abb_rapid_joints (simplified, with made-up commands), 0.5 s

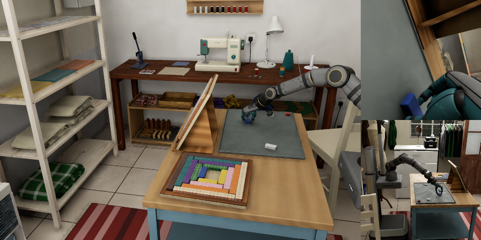R joints 51 53 17 71 -6 15 -49, 542 -386 21, 3 -41 -91, 100 2 2, 11, tips 13 23 105, 12 56 106, 6 37 62. Torso joints 468. Base. Camera 539 1178 702, 21 -89 -40, -98 -21 -3
MoveAbsJ [50.6,53.1,17.5,71.1,-6.1,15.1,-49.0], v10, fine, tool0;
g_MoveTo 11.1;
Set_thumb [12.6,22.6,104.9];
Set_index [12.3,55.8,105.6];
Set_middle [5.6,36.7,62.4];
Set_torso [467.6];
Set_base [0.0,0.0,0.0];

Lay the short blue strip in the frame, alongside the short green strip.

MoveAbsJ [50.7,52.5,17.6,71.4,-6.0,15.4,-49.0], v10, fine, tool0;
g_MoveTo 0.0;
Set_thumb [14.0,37.2,100.4];
Set_index [15.0,41.5,101.2];
Set_middle [5.7,36.8,57.5];
Set_base [0.0,0.1,0.0];
